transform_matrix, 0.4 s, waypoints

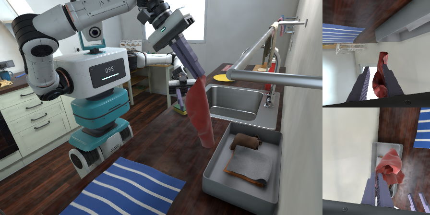R 613 -73 1290, 56 12 -82, -83 5 -56, 5. L 520 46 1111, 57 -79 -25, 81 59 -1, 34. Base. Camera 823 -566 1444, -52 73 -44, 83 55 -6
right matrix: 0.024 -0.828 0.560 0.613 -0.991 0.052 0.120 -0.073 -0.129 -0.558 -0.819 1.290; gripper: 0.005
left matrix: -0.149 0.809 0.568 0.520 0.195 0.587 -0.786 0.046 -0.969 -0.006 -0.245 1.111; gripper: 0.034
base: 0.000 0.000 0.000

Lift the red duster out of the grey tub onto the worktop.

right matrix: 0.024 -0.828 0.560 0.613 -0.991 0.053 0.120 -0.073 -0.129 -0.558 -0.820 1.290; gripper: 0.007
left matrix: -0.035 0.976 0.214 0.566 0.105 0.217 -0.971 0.054 -0.994 -0.011 -0.110 1.117; gripper: 0.037
